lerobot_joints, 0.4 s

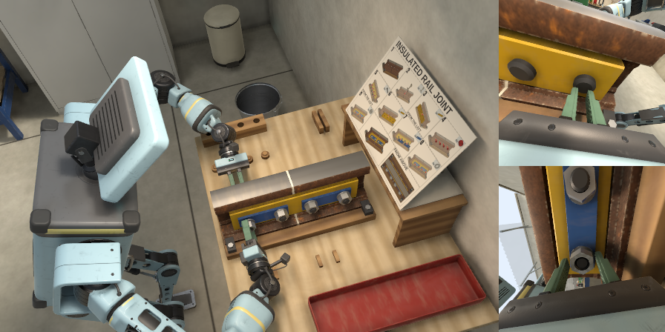R joints 91 50 -97 99 7 43 -48, 457 -74 102, -1 100 1, 21 1 -98, 49. L joints 93 53 -88 110 -50 32 -68, 457 75 97, 2 -90 -43, -100 -3 1, 16. Torso joints 407. Base. Camera 458 -765 1316, 4 61 -79, 97 -21 -12
{"right_j1.pos": 90.9, "right_j2.pos": 50.5, "right_j3.pos": -97.2, "right_j4.pos": 98.5, "right_j5.pos": 6.6, "right_j6.pos": 43.3, "right_j7.pos": -48.3, "right_grip.pos": 44, "left_j1.pos": 93.5, "left_j2.pos": 53.3, "left_j3.pos": -87.8, "left_j4.pos": 109.8, "left_j5.pos": -50.0, "left_j6.pos": 32.4, "left_j7.pos": -67.8, "left_grip.pos": 15, "t1.pos": 407.2, "forward.pos": 0.0, "left.pos": 0.0, "turn_left.pos": 0.0}

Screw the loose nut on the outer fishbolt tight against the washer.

{"right_j1.pos": 81.8, "right_j2.pos": 50.5, "right_j3.pos": -85.4, "right_j4.pos": 97.8, "right_j5.pos": -4.1, "right_j6.pos": 43.7, "right_j7.pos": -91.4, "right_grip.pos": 44, "left_j1.pos": 93.5, "left_j2.pos": 52.6, "left_j3.pos": -88.2, "left_j4.pos": 109.8, "left_j5.pos": -50.4, "left_j6.pos": 31.8, "left_j7.pos": -67.3, "left_grip.pos": 15, "t1.pos": 407.8, "forward.pos": 0.0, "left.pos": 0.2, "turn_left.pos": 0.0}
